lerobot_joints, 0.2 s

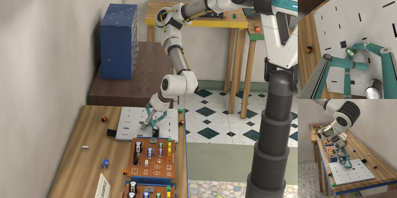R joints 18 65 -72 121 24 -98 -21, 296 -458 20, -4 -57 -82, 5 82 -57, 47, tips 0 46 164, 19 11 200, -19 11 200. Torso joints 521. Base. Camera 1498 843 1033, -61 -65 -45, -74 67 2
{"j1.pos": 17.7, "j2.pos": 64.6, "j3.pos": -72.3, "j4.pos": 120.9, "j5.pos": 24.3, "j6.pos": -98.0, "j7.pos": -21.1, "grip.pos": 27, "thumb_x.pos": 0.0, "thumb_y.pos": 45.9, "thumb_z.pos": 164.4, "index_x.pos": 19.3, "index_y.pos": 10.8, "index_z.pos": 199.6, "middle_x.pos": -19.3, "middle_y.pos": 11.1, "middle_z.pos": 199.6, "t1.pos": 521.5, "forward.pos": 0.0, "left.pos": 0.0, "turn_left.pos": 0.0}

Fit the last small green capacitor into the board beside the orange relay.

{"j1.pos": 17.5, "j2.pos": 64.4, "j3.pos": -72.4, "j4.pos": 120.5, "j5.pos": 24.0, "j6.pos": -97.5, "j7.pos": -21.1, "grip.pos": 27, "thumb_x.pos": 0.0, "thumb_y.pos": 46.0, "thumb_z.pos": 164.2, "index_x.pos": 19.2, "index_y.pos": 10.9, "index_z.pos": 199.7, "middle_x.pos": -19.2, "middle_y.pos": 11.5, "middle_z.pos": 199.7, "t1.pos": 521.5, "forward.pos": 0.1, "left.pos": 0.0, "turn_left.pos": 0.0}
